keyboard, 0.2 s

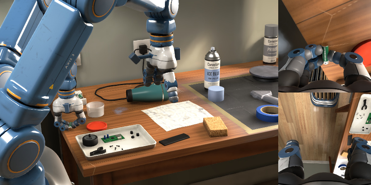R 47 418 1157, 0 100 0, -34 0 94, 115, tips 0 -72 116, 15 70 117, -15 70 117. L -279 701 1555, 0 100 0, 100 0 7, 7, tips 0 17 106, 15 -13 108, -15 -13 108. Camera 712, -1 35 94, 100 3 0

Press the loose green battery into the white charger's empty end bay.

L> r2 x7
